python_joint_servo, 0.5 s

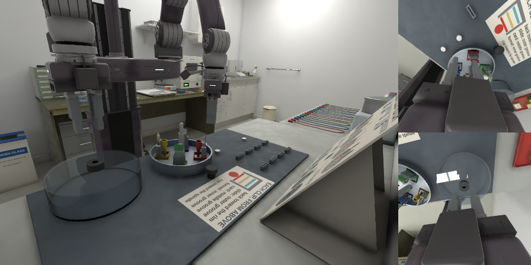R joints 14 17 38 102 0 23 -14, 384 -273 1002, 0 0 -100, 0 -100 0, 28. L joints -18 30 36 88 1 26 54, 429 70 965, 0 -1 -100, 61 -79 0, 31. Torso joints 823. Base. Camera 815 -388 1129, -65 68 -34, 71 70 3
right.servo_j([0.251, 0.293, 0.669, 1.776, -0.005, 0.406, -0.242])
right.gripper.move(0.028)
left.servo_j([-0.307, 0.519, 0.629, 1.543, 0.015, 0.451, 0.950])
left.gripper.move(0.031)
torso.move(0.823)
base.move(0.000, 0.000, 0.000)

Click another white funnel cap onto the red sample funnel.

right.servo_j([0.251, 0.291, 0.670, 1.778, -0.007, 0.404, -0.241])
left.servo_j([-0.222, 0.747, 0.692, 1.418, 0.023, 0.283, 1.242])
